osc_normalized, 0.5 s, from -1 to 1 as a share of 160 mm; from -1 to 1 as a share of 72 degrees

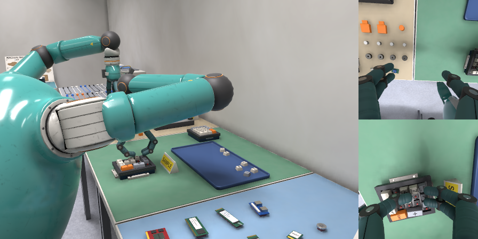R 374 -55 40, 6 -4 -100, 85 -52 7, 19, tips 0 -19 129, 12 18 131, -12 17 130. L 473 186 171, 1 0 -100, -41 -91 0, 97, tips 0 58 145, 12 -57 146, -12 -57 147. Base. Camera -238 -799 417, 71 65 -26, 67 -74 -3

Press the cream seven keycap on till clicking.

[0.078, -0.014, -0.116, -0.028, -0.048, 0.000, 0.69, 0.000, 0.000, 0.000, 0.000, 0.000, 0.000, 0.000, 0.000, 0.000, 0.000, 0.000, 0.000, 0.000, 0.000, 0.000, -0.55, 0.000, 0.000, 0.000, 0.000, 0.000, 0.000, 0.000, 0.000, 0.000, 0.000, 0.000, 0.000]
